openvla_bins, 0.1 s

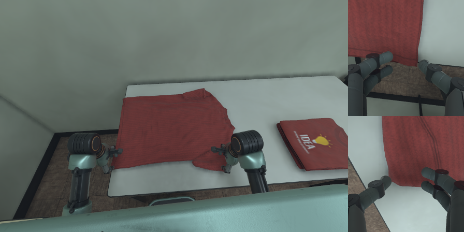R 229 205 637, -1 52 85, 14 -85 51, 45, tips 0 -31 145, 12 31 147, -12 31 147. L -288 212 645, 0 52 85, 10 85 -52, 38, tips 0 28 145, 12 -27 146, -12 -28 146. Base. Head -6 54. Camera 710, 0 -58 -81

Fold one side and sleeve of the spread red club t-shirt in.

127 132 131 126 128 128 93 128 129 128 128 128 128 128 128 128 129 131 131 127 128 128 81 128 128 128 128 128 128 128 128 128 128 128 128 128 128
